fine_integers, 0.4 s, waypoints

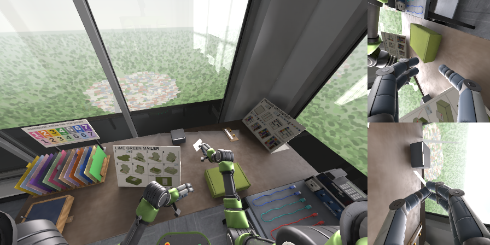R 632 -140 167, 84 44 -33, 30 14 95, 0, tips 0 -5 143, 12 3 146, -12 3 145. L 336 -28 181, 35 -75 -56, -23 51 -83, 39, tips 0 29 146, 12 -28 147, -12 -28 146. Base. Camera 115 -2 896, 73 -2 -69, -2 -100 0
63195,-14014,16709,11328,18467,13324,0,0,-535,14334,1152,278,14576,-1151,298,14509,33599,-2845,18070,-5596,25414,-13524,3949,0,2899,14556,1152,-2768,14672,-1152,-2752,14646,0,0,0

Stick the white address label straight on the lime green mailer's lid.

55281,-21846,17200,11500,18319,13401,0,0,222,13971,1151,-513,14199,-1151,-266,14242,36536,-7169,17367,-5383,26125,-13156,3926,0,2853,14607,1151,-2729,14620,-1151,-2708,14637,4,5,2
